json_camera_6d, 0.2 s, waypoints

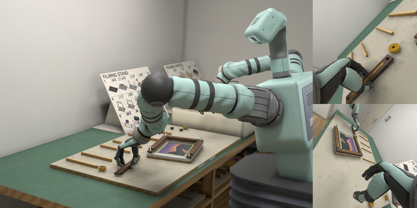R 228 33 1977, -4 98 21, -94 3 -34, 42, tips 12 12 104, 18 67 106, 4 67 105. L -101 215 1559, -4 98 20, 94 10 -32, 16, tips 13 -26 104, 18 -54 105, 4 -54 105. Base. Camera 560, 4 -98 -20
{"right": {"position": [0.228, 0.033, 1.977], "rotation": [0.339, 0.207, -0.918, -0.940, 0.032, -0.340], "gripper": 0.042, "thumb": [0.012, 0.012, 0.104], "index": [0.018, 0.067, 0.106], "middle": [0.004, 0.067, 0.105]}, "left": {"position": [-0.101, 0.215, 1.559], "rotation": [0.336, -0.180, 0.924, 0.941, 0.105, -0.322], "gripper": 0.016, "thumb": [0.013, -0.026, 0.104], "index": [0.018, -0.054, 0.105], "middle": [0.004, -0.054, 0.105]}, "base": [0.000, 0.000, 0.000]}

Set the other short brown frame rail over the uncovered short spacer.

{"right": {"position": [0.228, 0.033, 1.977], "rotation": [0.339, 0.206, -0.918, -0.940, 0.032, -0.340], "gripper": 0.042, "thumb": [0.013, 0.012, 0.104], "index": [0.018, 0.067, 0.106], "middle": [0.004, 0.067, 0.105]}, "left": {"position": [-0.100, 0.198, 1.556], "rotation": [0.336, -0.180, 0.924, 0.941, 0.105, -0.322], "gripper": 0.001, "thumb": [0.014, -0.037, 0.101], "index": [0.017, -0.046, 0.103], "middle": [0.004, -0.052, 0.103]}, "base": [0.000, 0.000, 0.000]}
